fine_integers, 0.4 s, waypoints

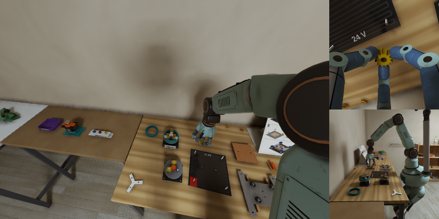R 419 9 109, 1 0 -100, 93 37 1, 20, tips 0 -18 146, 15 9 146, -16 9 145. Base. Camera 59 210 669, 74 0 -68, 0 -100 0
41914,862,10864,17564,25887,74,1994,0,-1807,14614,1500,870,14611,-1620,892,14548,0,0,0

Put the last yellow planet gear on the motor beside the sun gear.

30991,11778,12552,12555,28743,27,549,0,-588,14051,0,-230,13711,-164,101,13823,0,-3,0
